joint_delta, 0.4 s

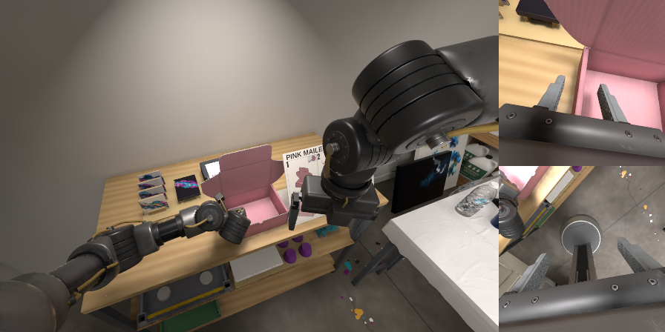R joints 118 16 -96 130 -73 22 -154, 374 -98 382, 0 0 -100, 0 -100 0, 110. L joints 39 20 -65 95 -45 -94 -49, 570 171 86, 64 33 -69, 46 -89 0, 54. Torso joints 892. Base. Camera 133 12 753, 73 11 -68, 16 -99 0

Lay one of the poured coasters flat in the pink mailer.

R500500500499500500500500 L475572512655550497602556 B500500500
